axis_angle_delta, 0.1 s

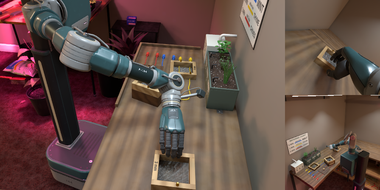R 671 -347 42, 12 -35 -93, 33 -87 37, 35, tips 15 22 124, 21 72 125, 4 72 125, -12 73 122, -28 75 109. Base. Camera 765 -879 668, -29 74 -60, 93 37 0

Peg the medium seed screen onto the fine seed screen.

position: 0.0 0.0 -1.3; rotation: -0.16 -0.82 0.56 0.1; gripper: 3.5; thumb: 0.0 0.0 0.0; index: 0.0 0.0 0.0; middle: 0.0 0.0 0.0; ring: 0.0 0.0 0.0; little: 0.0 0.0 0.0
base: 0.0 0.0 0.0
